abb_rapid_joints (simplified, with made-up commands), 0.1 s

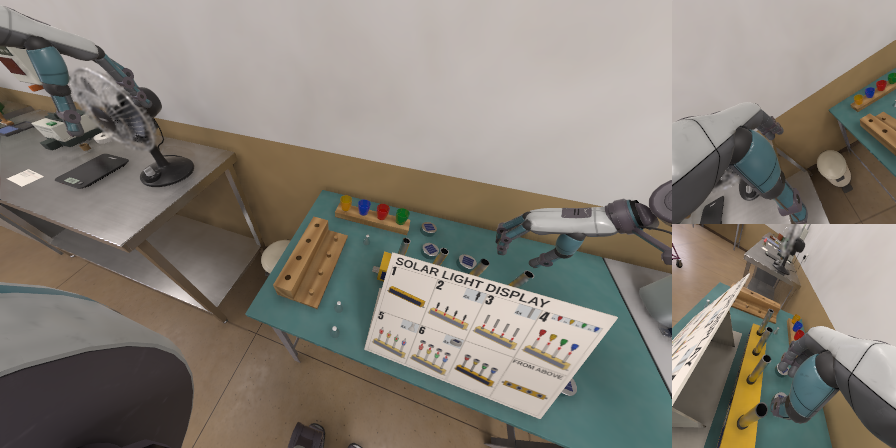R joints 101 71 -93 108 112 -53 -44, 607 -289 229, -2 3 -100, 31 95 2, 48, tips 21 24 153, 34 93 155, 9 92 154. L joints 10 68 55 115 79 -104 7, 440 627 499, 0 0 -100, -100 -1 0, 119, tips 21 14 152, 30 -130 154, 6 -130 154. Torso joints 520. Base. Camera 157 27 691, 62 23 -75, 35 -94 0
T_ROB_R: MoveAbsJ [100.6,71.0,-92.5,108.5,112.4,-53.3,-44.3], v10, fine, tool0;
T_ROB_R: g_MoveTo 48.5;
T_ROB_R: Set_thumb [21.1,23.9,153.3];
T_ROB_R: Set_index [33.7,93.1,154.7];
T_ROB_R: Set_middle [9.1,92.4,154.3];
T_ROB_L: MoveAbsJ [10.3,68.0,54.8,115.3,79.0,-104.4,7.3], v10, fine, tool0;
T_ROB_L: g_MoveTo 119.0;
T_ROB_L: Set_thumb [21.4,13.6,151.9];
T_ROB_L: Set_index [29.9,-129.6,153.6];
T_ROB_L: Set_middle [5.8,-130.1,154.5];
Set_torso [520.3];
Set_base [0.0,0.0,0.0];

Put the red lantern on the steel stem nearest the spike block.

T_ROB_R: MoveAbsJ [100.6,66.1,-93.1,108.7,105.5,-49.3,-33.1], v300, fine, tool0;
T_ROB_R: g_MoveTo 61.6;
T_ROB_R: Set_thumb [21.2,17.1,153.3];
T_ROB_R: Set_index [33.7,99.4,154.7];
T_ROB_R: Set_middle [9.2,99.1,154.2];
T_ROB_L: MoveAbsJ [10.3,67.9,54.8,115.3,79.0,-104.4,7.3], v30, fine, tool0;
Set_base [0.1,0.0,0.0];
